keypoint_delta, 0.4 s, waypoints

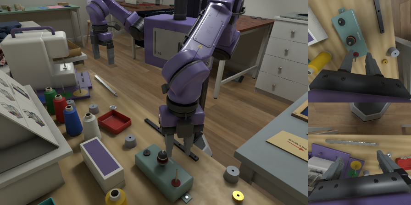R -232 334 914, 0 100 0, 77 0 -64, 94. L 62 374 373, 0 100 0, 99 0 13, 36. Base. Camera 498, 0 53 85, 100 -1 0

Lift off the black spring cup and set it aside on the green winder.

R500500500 L471505515487500458512500544 B500500500
